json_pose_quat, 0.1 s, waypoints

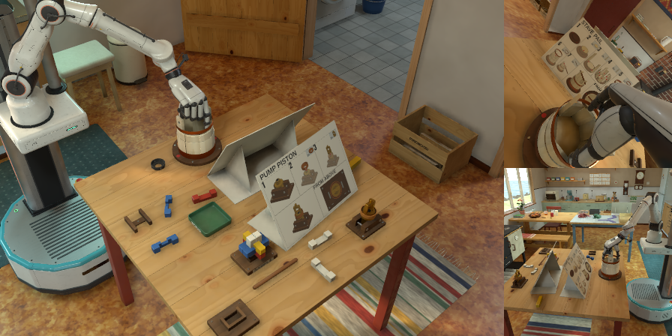R 533 493 162, 3 -8 -100, 97 26 1, 73, tips 22 1 178, 22 129 180, 9 62 105, -14 57 94, -30 55 85. Base. Camera 2011 -389 1464, -58 46 -68, 62 78 0
{"arm": {"position": [0.533, 0.493, 0.162], "rotation": [0.037, 0.608, 0.793, -0.024], "gripper": 0.073, "thumb": [0.022, 0.001, 0.178], "index": [0.022, 0.129, 0.180], "middle": [0.009, 0.062, 0.105], "ring": [-0.014, 0.057, 0.094], "little": [-0.030, 0.055, 0.085]}, "base": [0.000, 0.000, 0.000]}

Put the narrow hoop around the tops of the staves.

{"arm": {"rotation": [0.037, 0.608, 0.793, -0.023], "gripper": 0.080, "thumb": [0.022, -0.003, 0.176], "index": [0.021, 0.135, 0.178], "little": [-0.030, 0.056, 0.085]}, "base": [0.000, 0.000, -0.001]}
